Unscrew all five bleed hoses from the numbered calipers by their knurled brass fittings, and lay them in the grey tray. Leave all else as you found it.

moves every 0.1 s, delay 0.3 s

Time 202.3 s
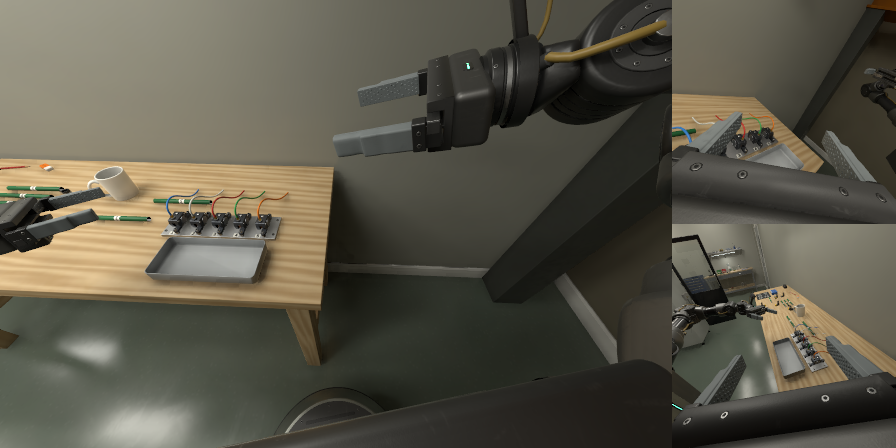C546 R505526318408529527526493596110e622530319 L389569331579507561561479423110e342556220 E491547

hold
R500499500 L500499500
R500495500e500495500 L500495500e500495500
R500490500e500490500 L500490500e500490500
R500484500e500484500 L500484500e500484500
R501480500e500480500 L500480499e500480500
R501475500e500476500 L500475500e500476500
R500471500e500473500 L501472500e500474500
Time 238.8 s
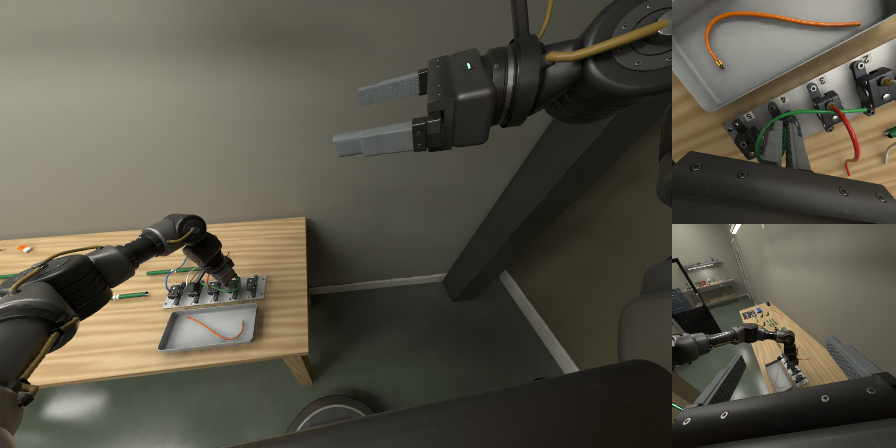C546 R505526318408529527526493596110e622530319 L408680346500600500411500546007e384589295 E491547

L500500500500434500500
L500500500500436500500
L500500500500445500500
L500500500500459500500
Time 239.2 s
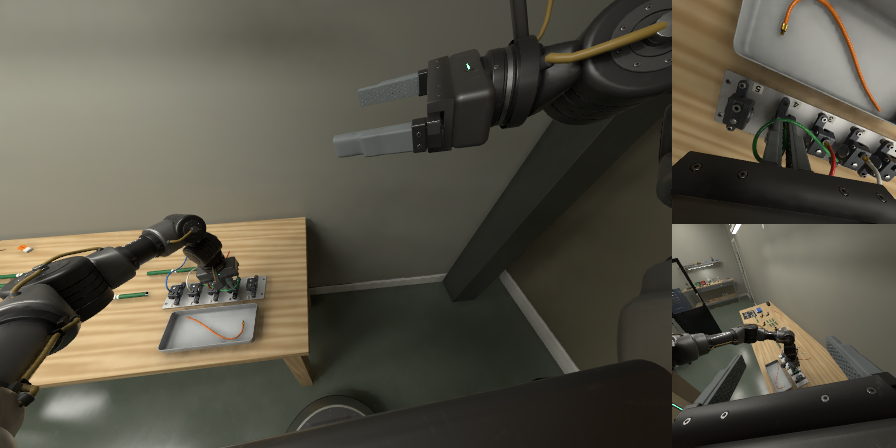C546 R505526318408529527526493596110e622530319 L408680346500600500408500462007e384590295 E491547

L500500500500477500500
hold
hold
hold
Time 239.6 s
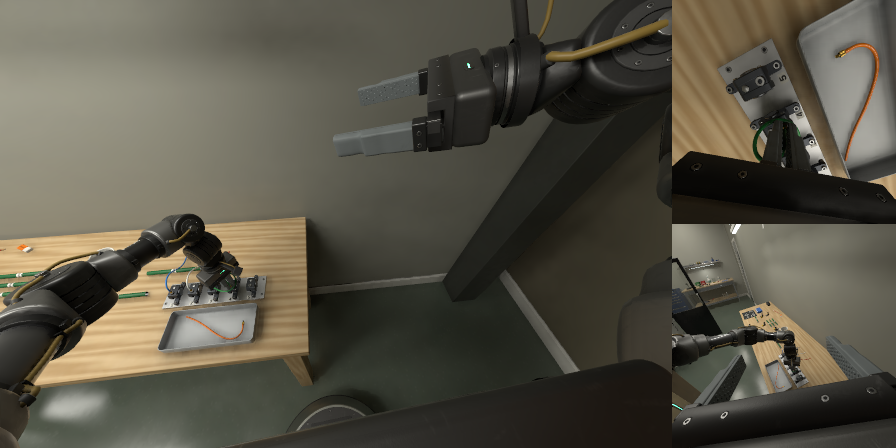C546 R505526318408529527526493596110e622530319 L408680346500600500451500413007e384593294 E491547

L500500500500500500523
hold
hold
hold
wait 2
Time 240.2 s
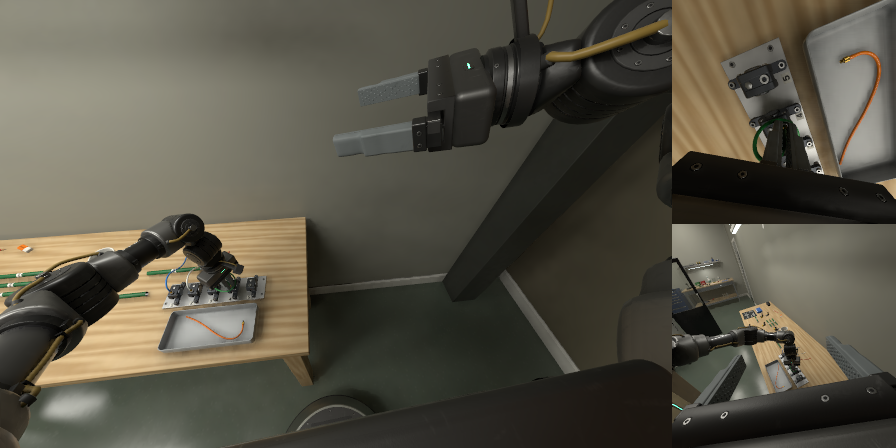C546 R505526318408529527526493596110e622530319 L408680346500600500455500411012e385593294 E491547

L500497500500507500500
L500493500500518500500
L500482500500535500500e492480505
L501470500500551500500e487458511
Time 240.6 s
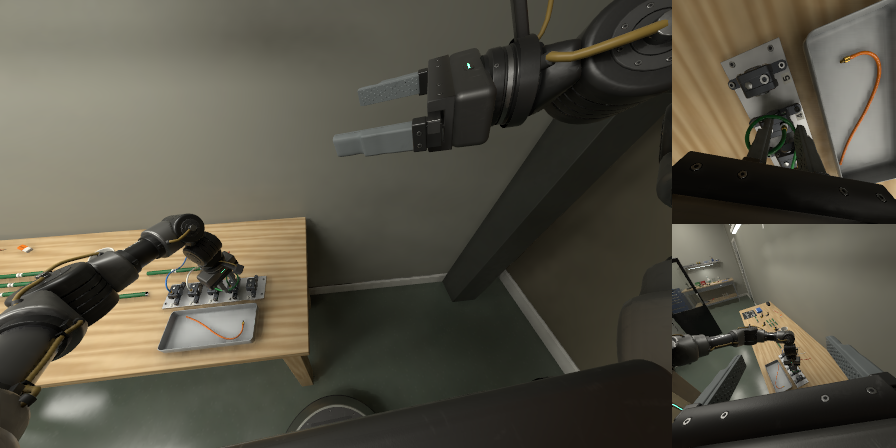C546 R505526318408529527526493596110e622530319 L408680346500600500454500411030e385593294 E491547

L500464500500562500500e486448512
L500469499499566500500e491455510
L499480498499567500500e495471506
L501491499499568500500e498481503
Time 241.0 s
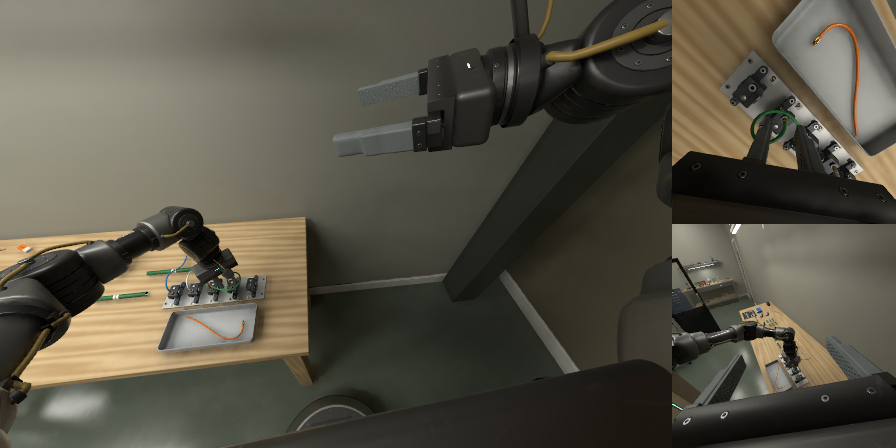C546 R505526318408529527526493596110e622530319 L408673346500600501417500444030e382586295 E491547

L501498499500568500500e500486504
L502500499500567499500
L501500499500567500500
L502499498500567500500
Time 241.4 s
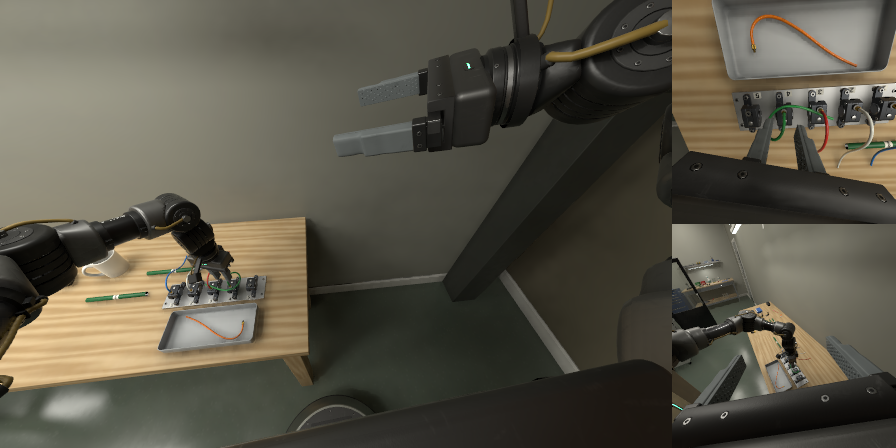C546 R505526318408529527526493596110e621530319 L408666345500600500404500528030e379573298 E491547

L503500498500567500500
L503499497500566500500
L503500498500568500500
L502500497500568500500
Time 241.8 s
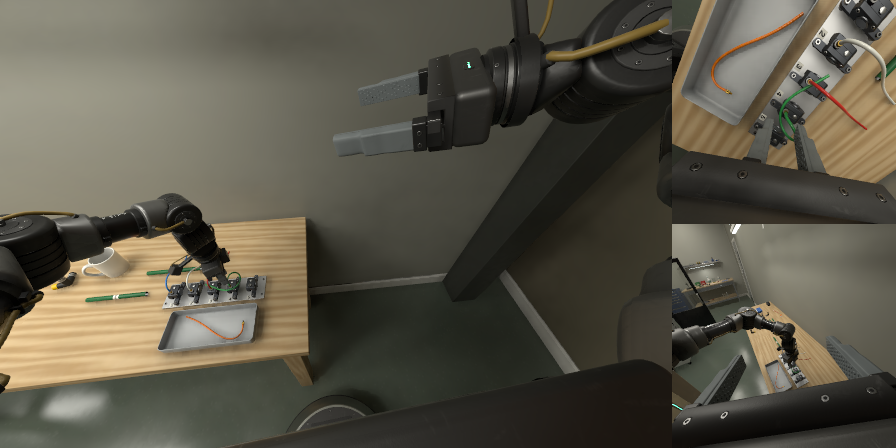C546 R505526318408529527526493596110e622530319 L409666345500600500460500592030e380569300 E491547

L502500498500568500500
L502499498501567500500e504484505
L502499499500567500500
L501500499500567500500
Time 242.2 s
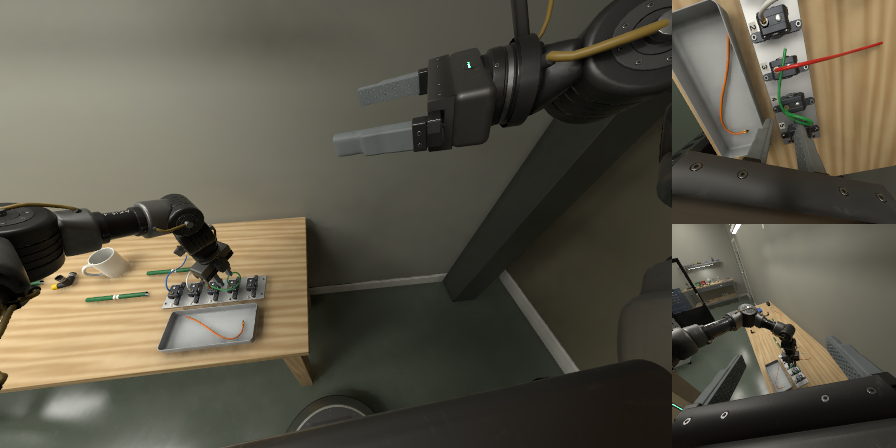C546 R505526318408529527526493596110e622530319 L410666344500600500546500589030e381565301 E491547

L501500499500566500500e504493504
L500500499500566499500
L500500499500567499500e500497500
L500500500500567500500e501498500
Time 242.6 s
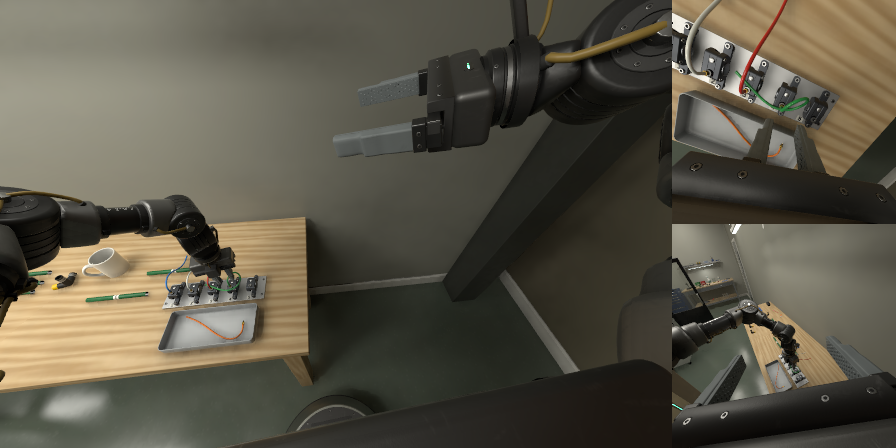C546 R505526318408529527526493596110e621530319 L410666344500600500598500521030e383559304 E491547

L500500500501567500500e498503499
L500500500500567500500
L500504500500568500500e501504501
L500509501500568500500e501508499
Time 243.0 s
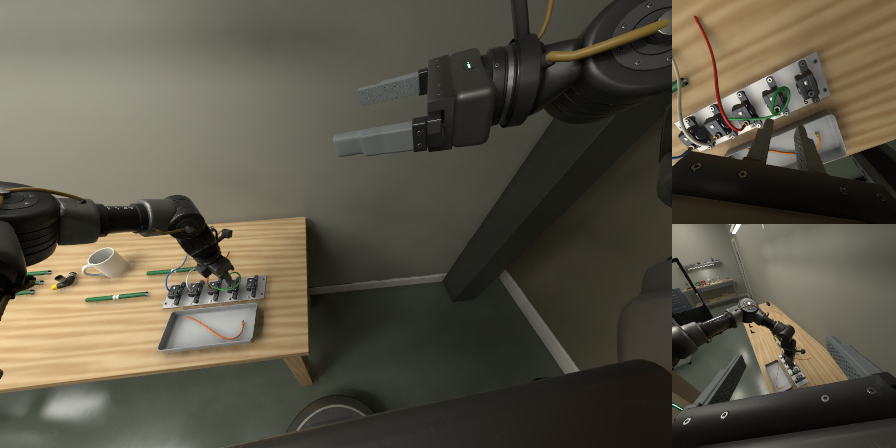C546 R505526318408529527526493596110e622530319 L411666343500600500579500439030e384557304 E491547

L499518500500567500500e503513500
L499524501500567500500e510511505
L497528502500557500500
L495526505500541500500
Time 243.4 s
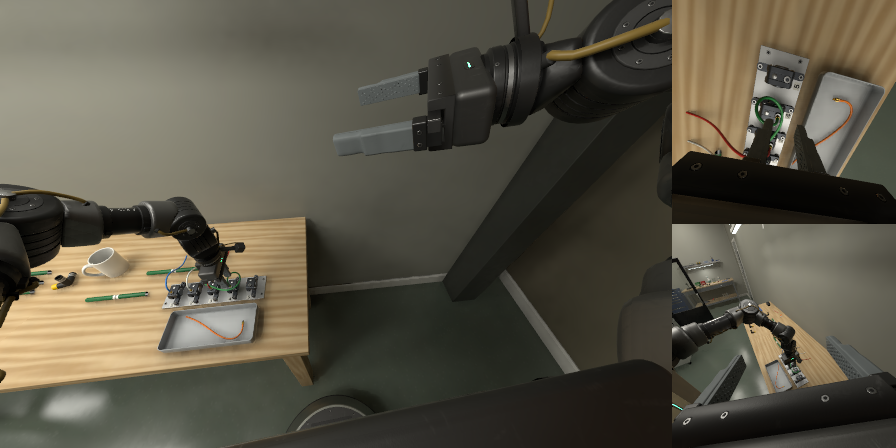C546 R505526318408529527526493596110e621530319 L410668344500600500502500400030e384559304 E491547

L493520505500523500500e512507506
L495513504500510500500e509503504
L497505502
hold
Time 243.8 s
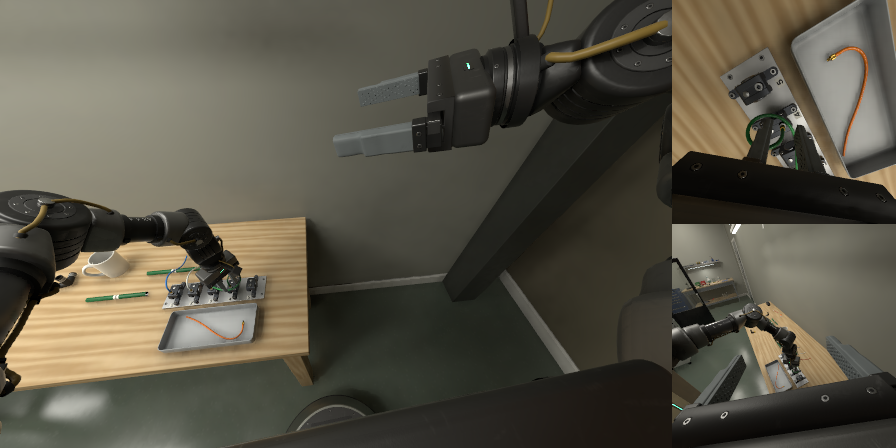C546 R505526318408529527526493596110e622530319 L409678345500600500440500420030e388563306 E491547

L499500500
hold
hold
L500500500500500500470
hold
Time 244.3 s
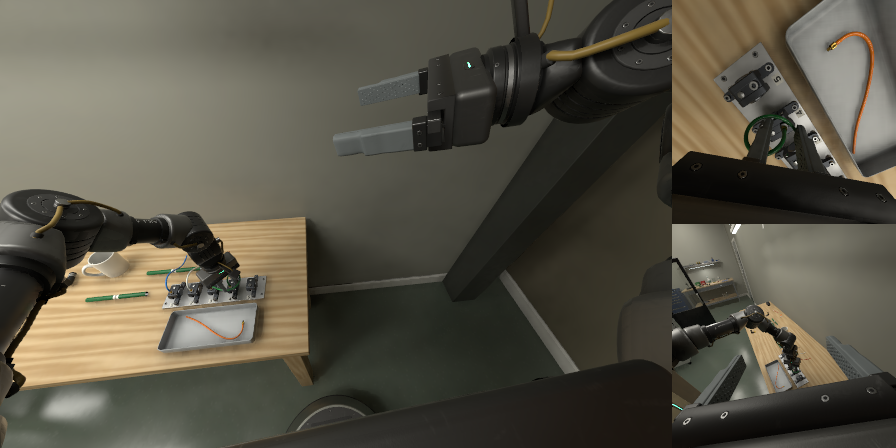C546 R505526318408529527526493596110e622530319 L408680346500600500436500423030e391564308 E491547

L500500499
hold
hold
hold
hold
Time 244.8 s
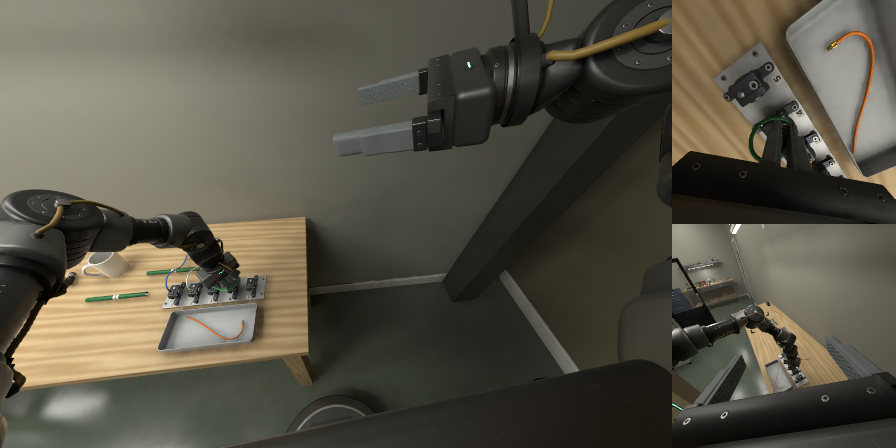C546 R505526318408529527526493596110e622530319 L408680346500600500436500423007e391564307 E491547

hold
L501500500500488500500
L501500500500473500500
L501500500500455500500
L501500500500443500500
L501500500500435500500
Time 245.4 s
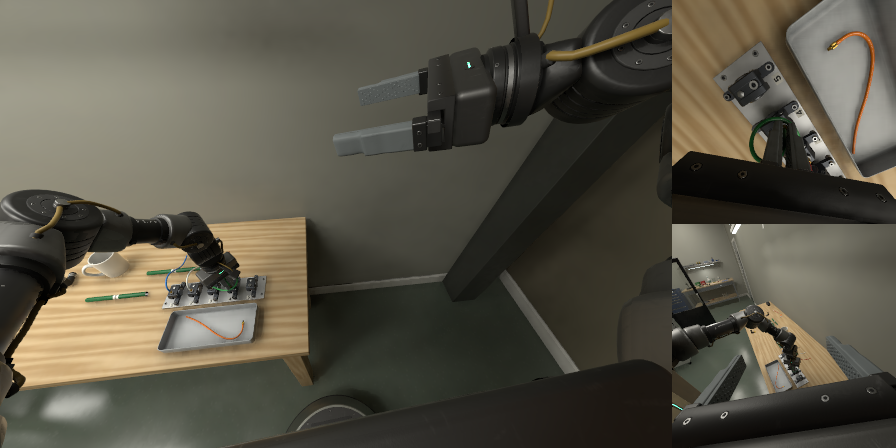C546 R505526318408529527526493596110e622530319 L408680346500600500439500421006e390565307 E491547

L501500500500433499500
L501500500500433500500
L501500500500433500500
L501500500500432500500
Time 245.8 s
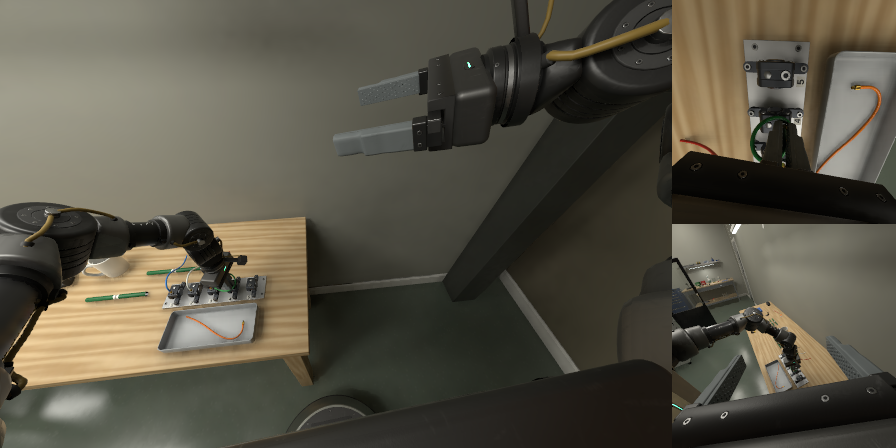C546 R505526318408529527526493596110e622530319 L408680346500600500503500400006e388569305 E491547

L501500500500433500500
L500500501500432500500
L500500501500432500500
L500500501501432500500
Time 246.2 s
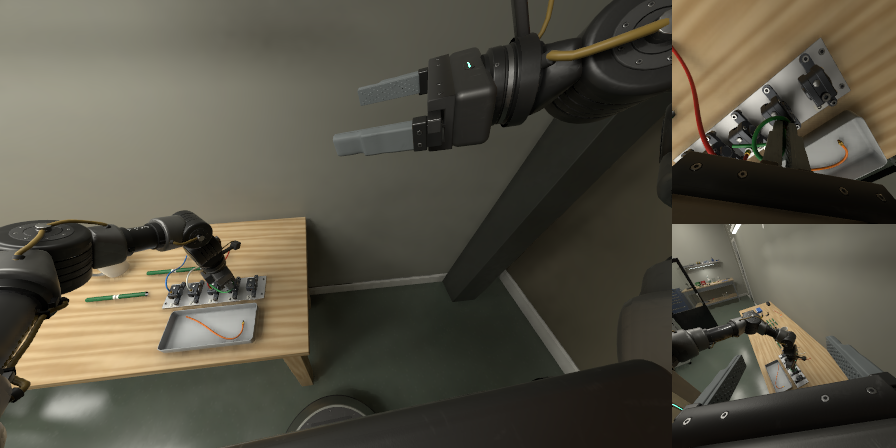C546 R505526318408529527526493596110e622530319 L408680345500600500579500438006e385575302 E491547

L500500501501433500500e498511494
L500500501500433500500
L500500500500432500500
L500500500500432500500
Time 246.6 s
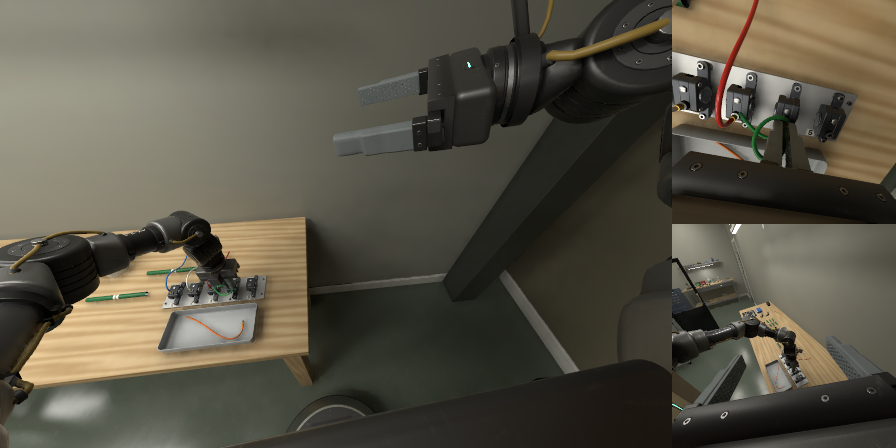C546 R505526318408529527526493596110e622530319 L408680346500600500598500522006e384581299 E491547

L500500500500433500500
L500500500500433500500
L500500500500433500500e500509495
L500500500500433500500e500504498
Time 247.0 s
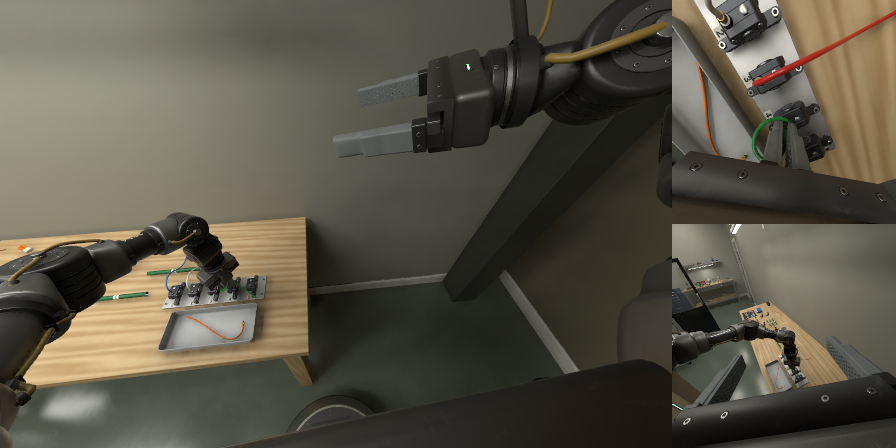C546 R505527318408529527526493596110e622530319 L408680345500600500545500589006e383586297 E491547

L500500500500433500500e500500500
L500500500500433500500
L500500500500433500500e500500500
L500500500500433500500e500498501
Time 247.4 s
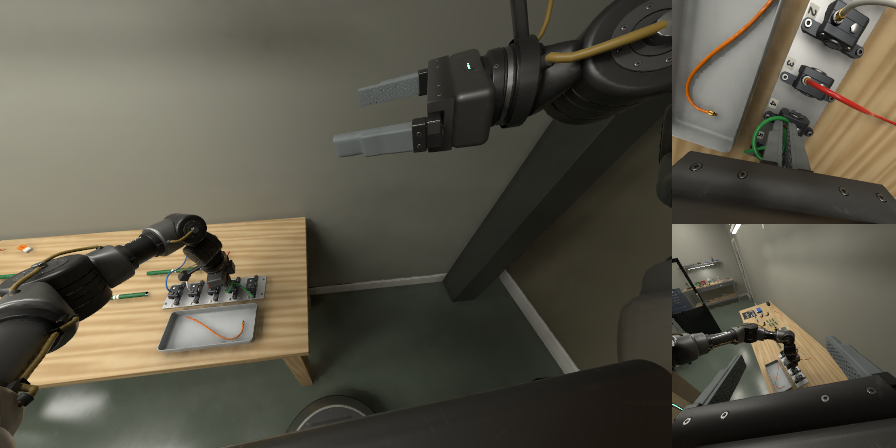C546 R505526318408529527526493596110e622530319 L408680346500600500460500592006e384589295 E491547

L500500500500432500500e499497500
L500500500500433500500e499499499
L500499500500432499500
L500499500500433499500e500505497
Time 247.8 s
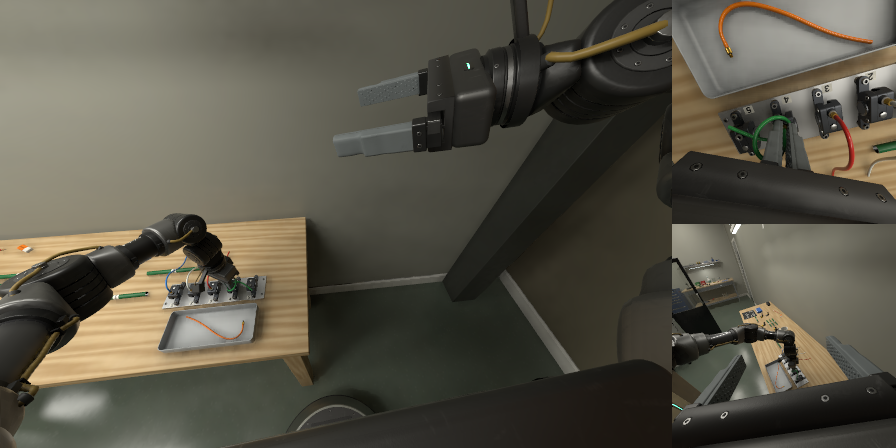C546 R505526318408529527526493596110e622530319 L408680346500600500404500527006e384589295 E491547

L500498500500436500500
L500497500500450500500
L501496499500468500500e501509496
L500497499500485500500e500507497
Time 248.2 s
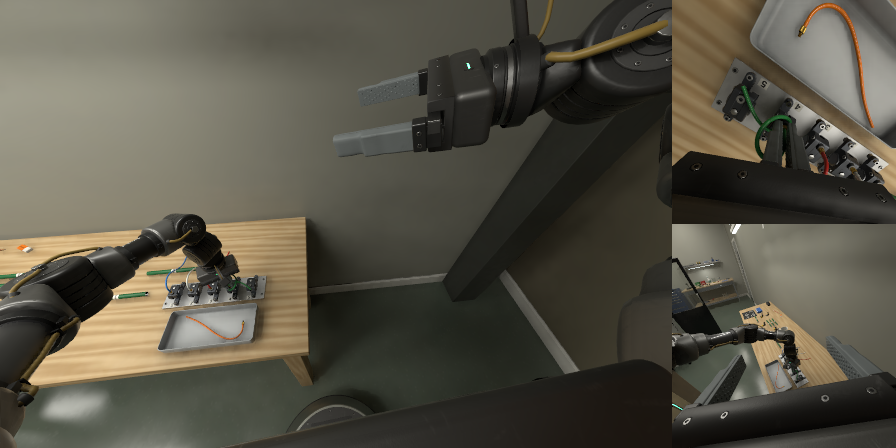C546 R505526318408529527526493596110e622530319 L408680346500600500417500444006e384590295 E491547

hold
hold
hold
L501499500500506500500
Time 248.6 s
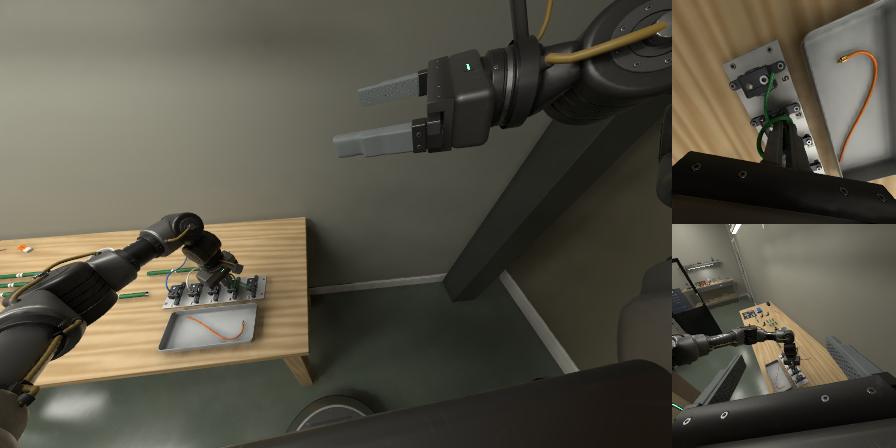C546 R505526318408529527526493596110e622530319 L408679346500600500454500411006e384593294 E491547

L501496500500513500500
L500490501500528500500e495487503
L500482501500543500500e490471506
L500471500500553500500e487457510
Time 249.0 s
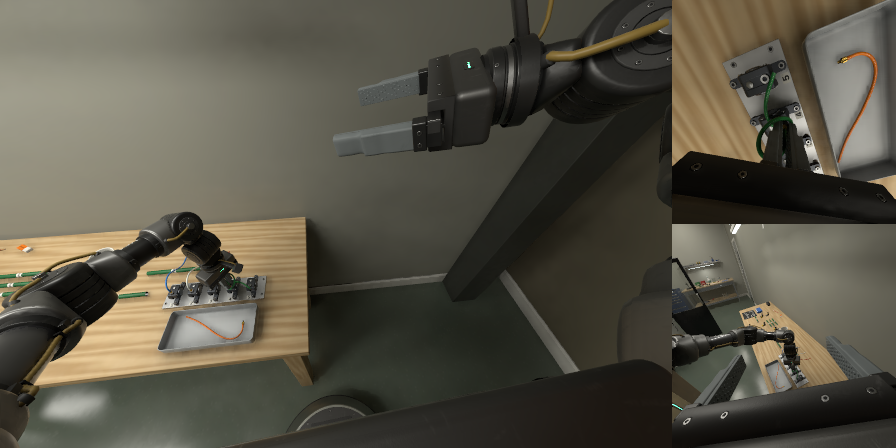C546 R505526318408529527526493596110e622530319 L408679345500600500453500412006e384593293 E491547

L500462499500557500500e487447512
L500453499500558500500e488440511
L500448499499558500500e491440508
L500447499499558500500e494441505
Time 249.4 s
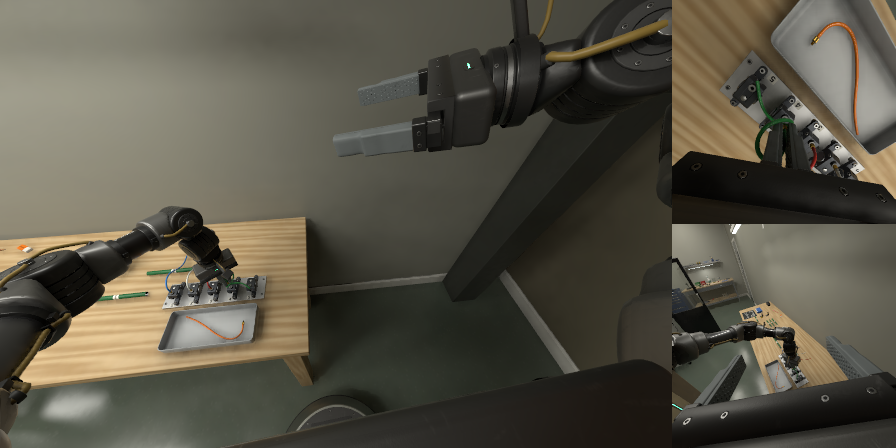C546 R505526318408529527526493596110e622530319 L408673346500600501417500444006e381584296 E491547

L499450499499559500500e497443505
L498458498500559500500e497450500
L497467496500558500500e497462497
L494478493501559500500e493474493
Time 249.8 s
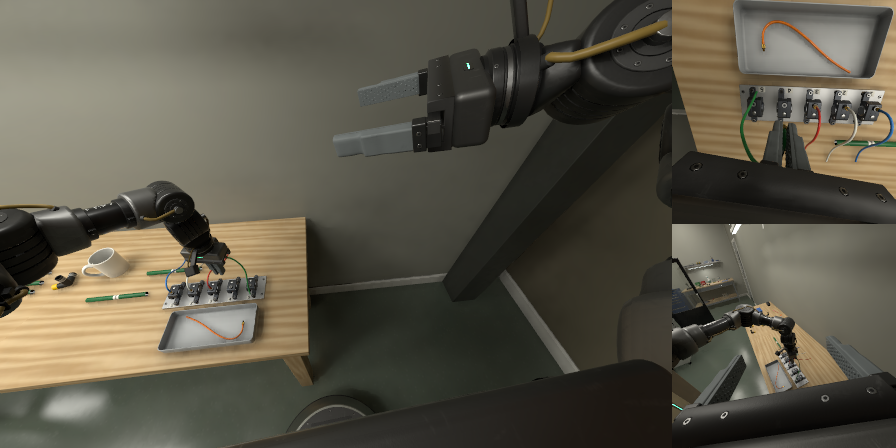C546 R505526318408529527526493596110e622530319 L408654346500600501401500517006e377562299 E491547

L490487490502559499500e486484487
L487495486504559497500e477494479
L483499482507558496500e471497471
L480500479511558494500
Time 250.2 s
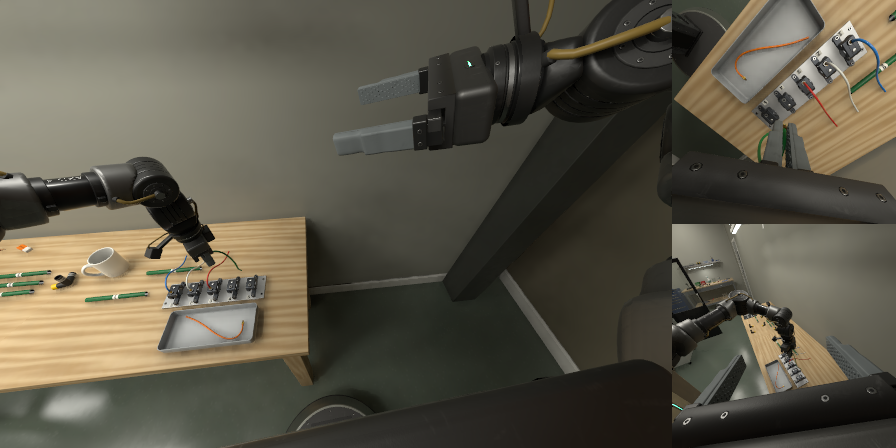C546 R505526318408529527526493596110e621530319 L407641344500600501442500581006e375546298 E491547

L477500475515558493500
L475499472520558492500
L474499471524557492500e455509427
L474500471529556494500e460513421
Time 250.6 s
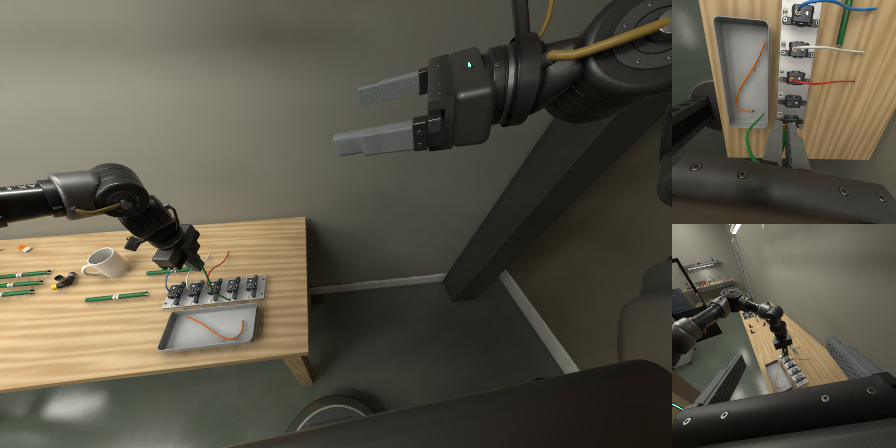C546 R505526318408529527526493596110e622530318 L401639338507600506514493599006e365544288 E491547

L475500472532555496500e469514424
L478501474535552499500e478520428
L480499478536551502500e485518439
L483500481537549507500
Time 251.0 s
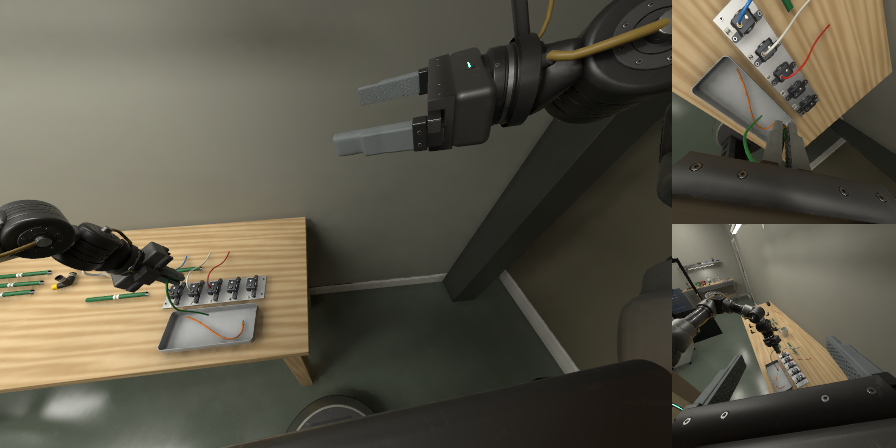C546 R505526318408529527526493596110e622530319 L392640328528593522574464557006e349547262 E491547

L487500485537547511500
L491500489535545514500
L494500493532540516500
L496500497524530513500
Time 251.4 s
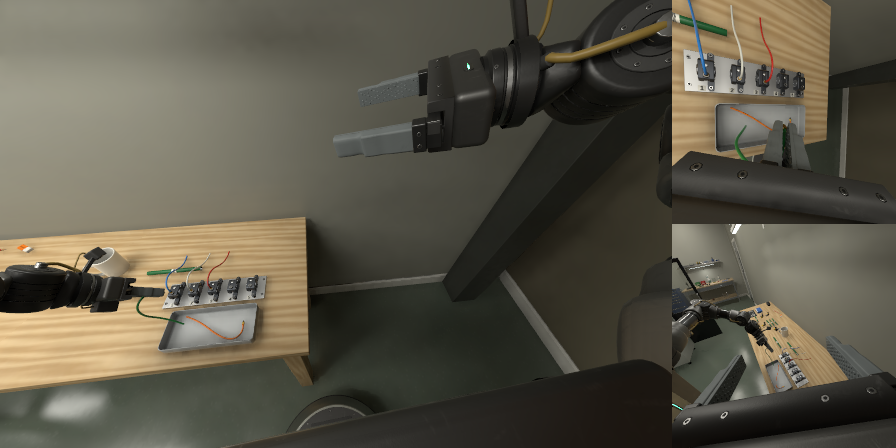C546 R505526318408529527526493596110e622530319 L384640319547580537588458480006e342554238 E491547

L499500498515519509500
hold
L500500500502503502500
hold
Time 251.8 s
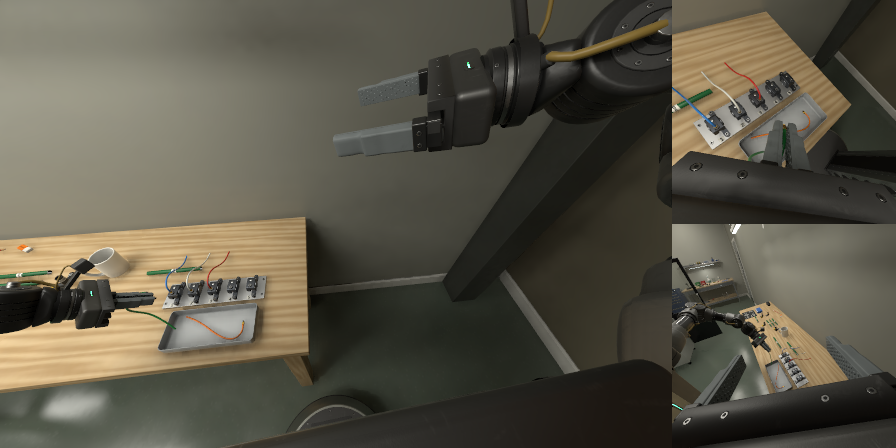C546 R505526318408529527526493596110e622530319 L381640315554573543568493427006e342555231 E491547

hold
hold
hold
hold
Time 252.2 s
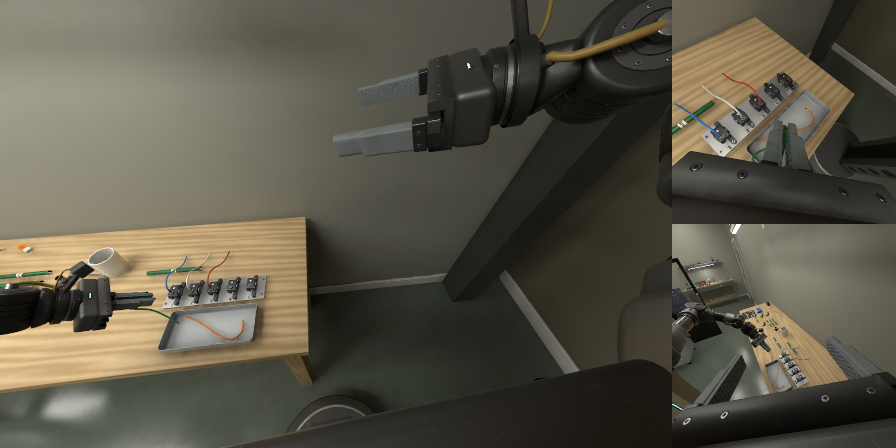C546 R505526318408529527526493596110e622530319 L381640315554572543562500422006e341555231 E491547

L500501500
L501504500
L504513500
L509523500
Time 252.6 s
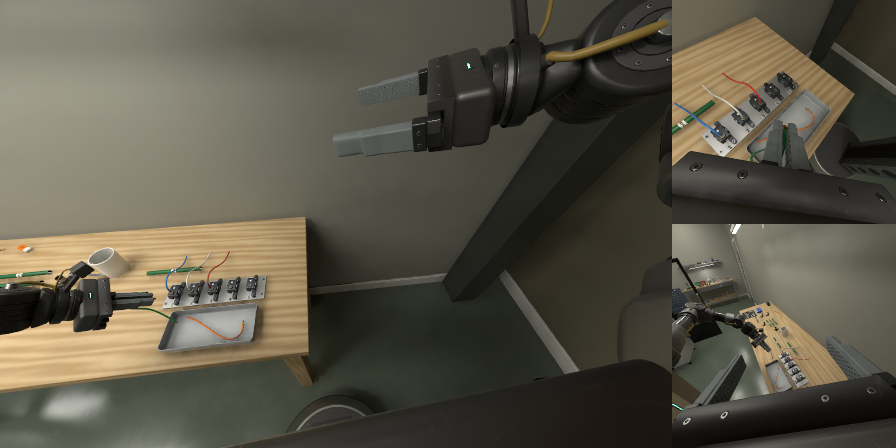C546 R505526318408529527526493596110e622530319 L381640315554572543562500422006e342555231 E491547

L519534501
L530542502
L544547504500500501500
L556549505
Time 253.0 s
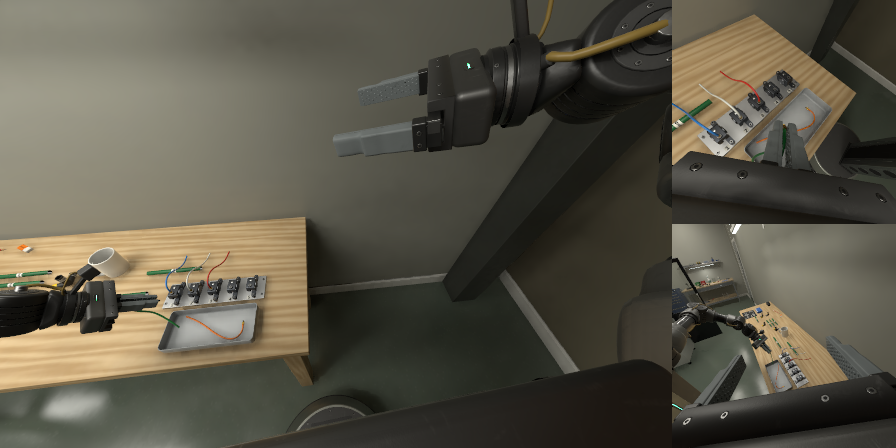C546 R505526318408529527526493596110e622530319 L382644315554572543562500422006e342557233 E491547

L564549505
L565549505
L559548504500500501500
L549546503
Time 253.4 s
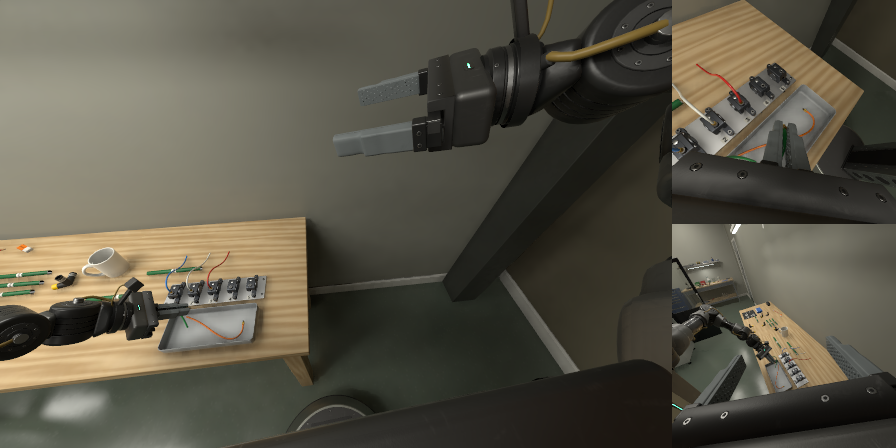C546 R505526318408529527526493596110e622530319 L397661317554573542562500421006e345564246 E491547

L534539502
L522531502500499500500
L510520501
L505511500
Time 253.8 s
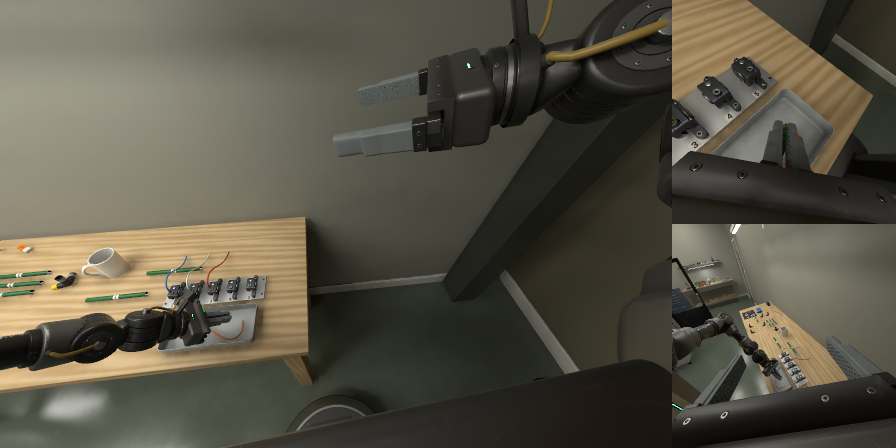C546 R505526318408529527526493596110e621530319 L419680318553574542562500421006e353580261 E491547

hold
hold
L500500500
hold
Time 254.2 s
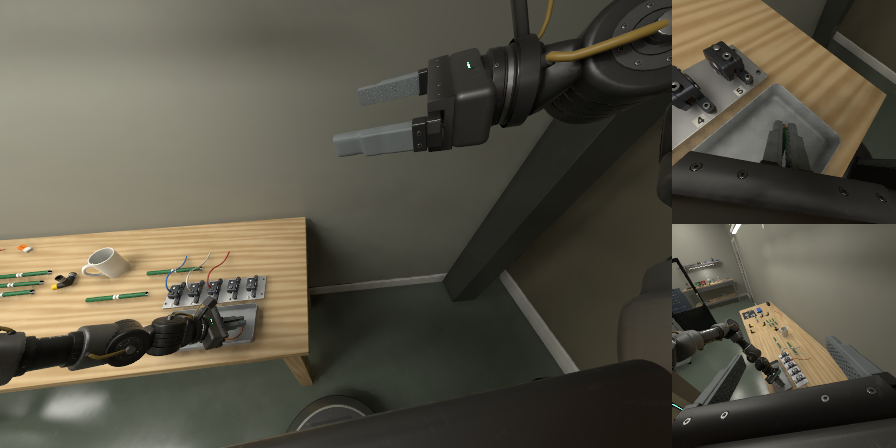C546 R505526318408529527526493596110e622530319 L425689319553574542562500422006e358588265 E491547

hold
L500500499500500500524
hold
hold
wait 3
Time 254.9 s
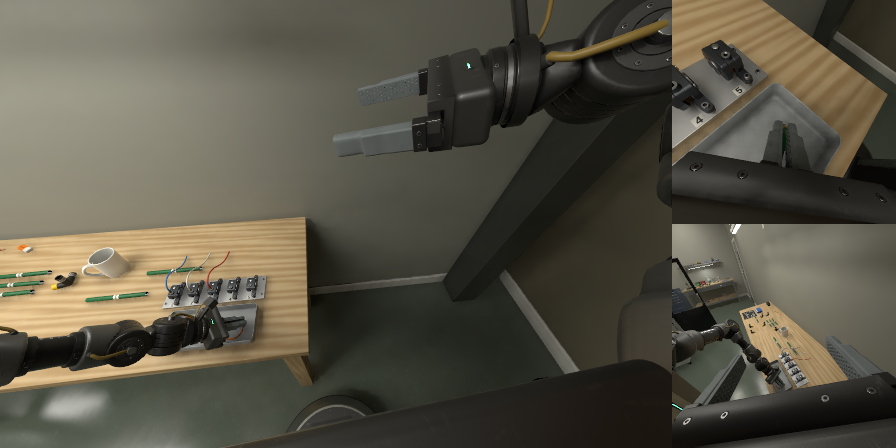C546 R505526318408529527526493596110e622530319 L425689319553574542562500422009e358588265 E491547

L500498500
L500495500
L500484501500501500500
L499469501500501501500e490476499
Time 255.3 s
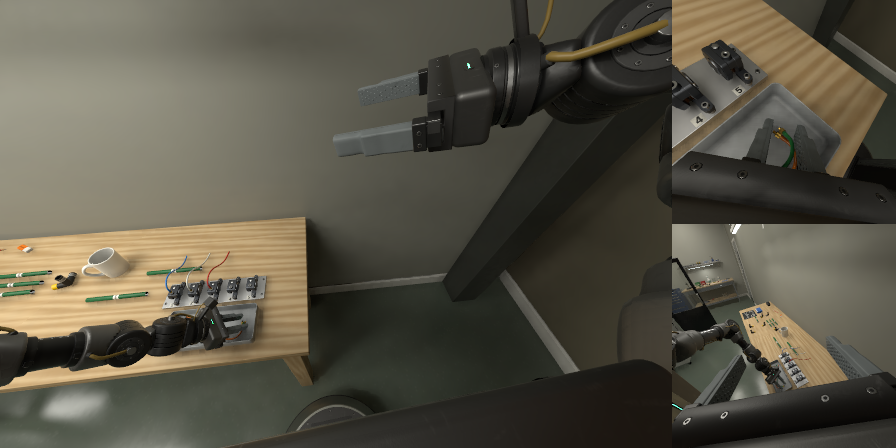C546 R505526318408529527526493596110e622530319 L425689319553574542562500422030e358588265 E491547

L496455503500504505500
L492448505501511512500e487458501
L486453512501519521500e493457510
L477464519499526529500
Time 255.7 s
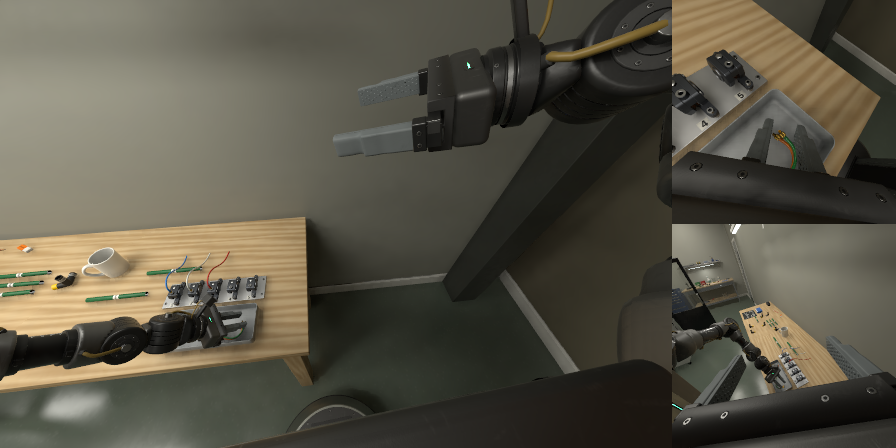C546 R505526318408529527526493596110e622530319 L425683319553574542562500421030e356584265 E491547

L469479525495530533500
L463490529492533534500
L461497531489534532500e540474559
L460499531488534529500e545482556
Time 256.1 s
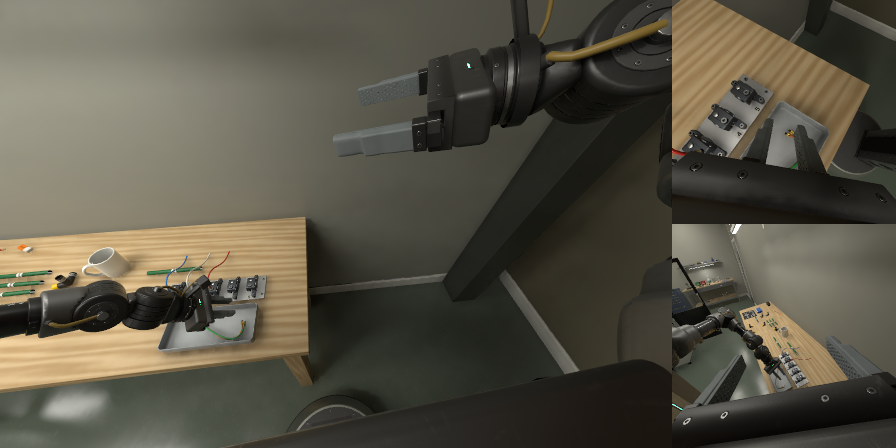C546 R505526318408529527526493596110e622530319 L420666323542584533543513411030e353568269 E491547

L462500529489535524500e545487549
L466501525492535516500e536492536
L473507520495532509500e526500524
L481515513498525504500e516507513
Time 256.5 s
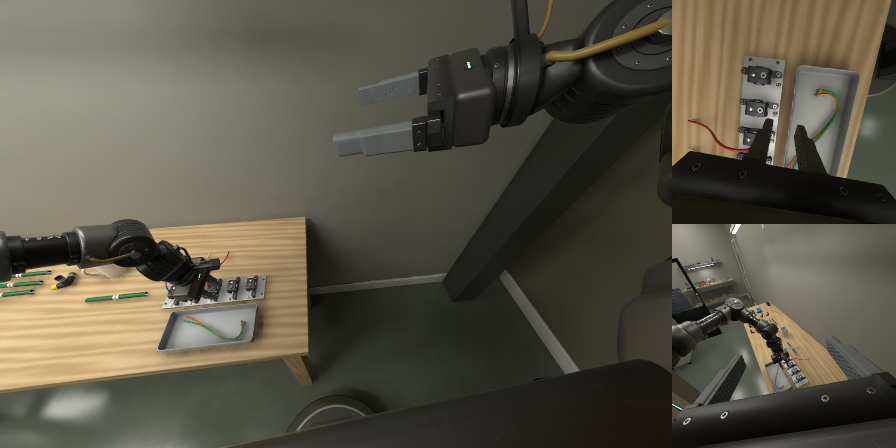C546 R505526318408529527526493596110e621530318 L406664333514599510496510401030e366557288 E491547

L489523508500517502500
L494530503
L496531503
L494528504
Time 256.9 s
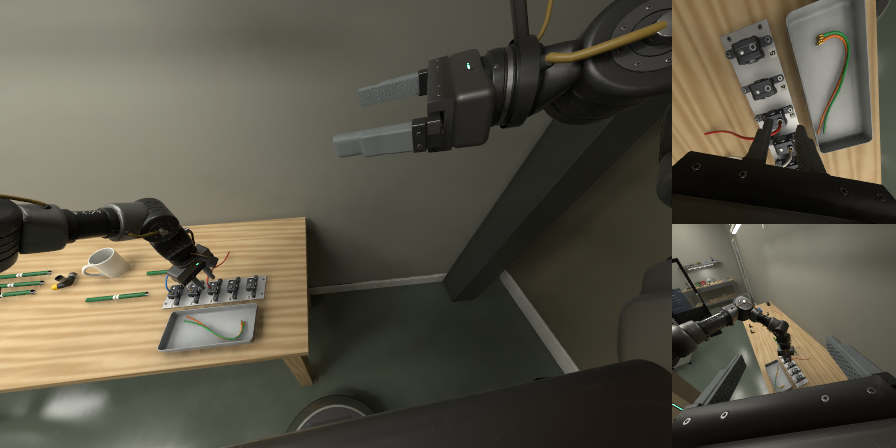C546 R505526318408529527526493596110e621530319 L395666342501600500455500411030e376556299 E491547

L493520504e508513504
L494512503e505506502
L497505502e503502502
Le501500500
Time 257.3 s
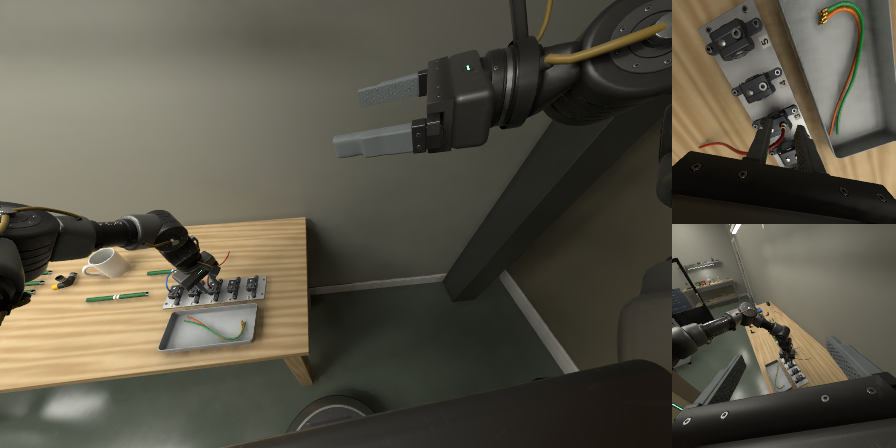C546 R505527318408529527526493596110e622531319 L393678343500600499449500414030e380564301 E491547

hold
hold
hold
L500501499500500500470
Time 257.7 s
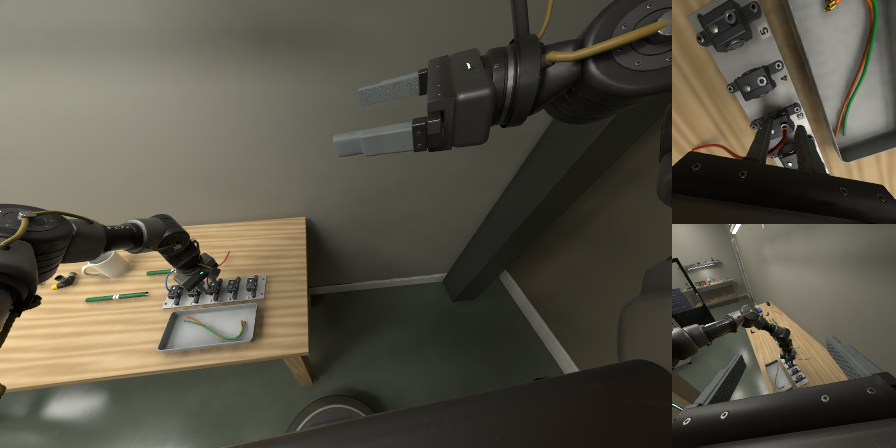C546 R505526318408529527526493596110e622530319 L392681344500600500449500414030e382566302 E491547

hold
hold
hold
hold
hold
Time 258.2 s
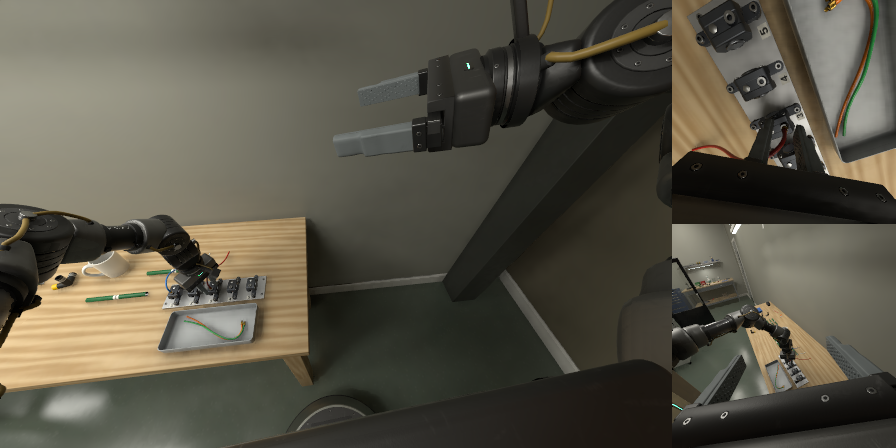C546 R505526318408529527526493596110e622530319 L392681344500600500449500414020e382566302 E491547

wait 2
L500500500500488500500
L500500500500474500500
L500500500500456500500
L500500500500443500500
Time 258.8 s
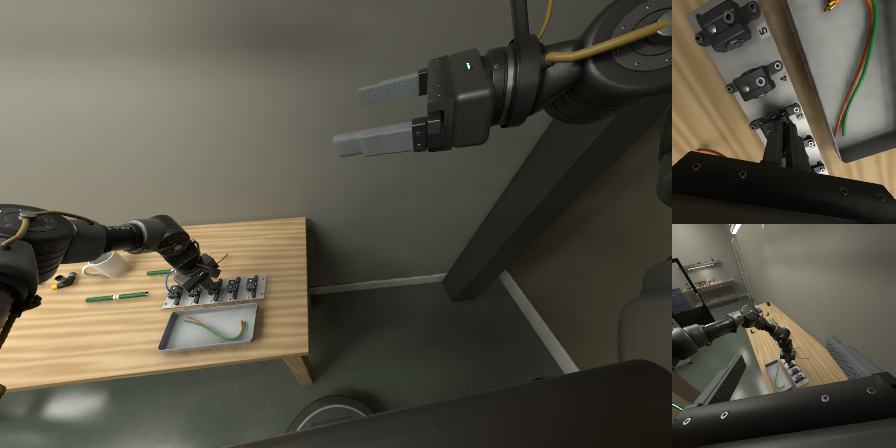C546 R505526318408529527526493596110e622530319 L392681344500600500449500414006e382566302 E491547

L500500500500436500500
L500500500500435500500
L500500500500434500500
L500500500500434500500
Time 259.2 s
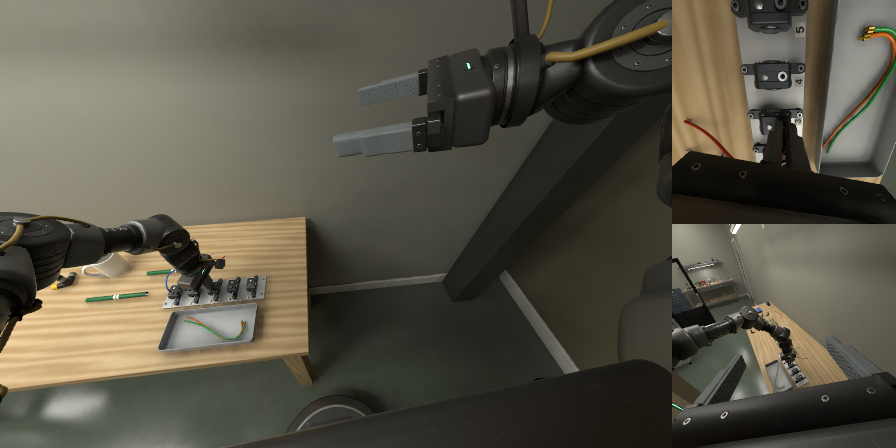C546 R505526318408529527526493596110e622530319 L392681344500600500497500400006e380569300 E491547

L500499500500433500500
L500499500500434500500
L500499500500434500500
L500499500500434500500
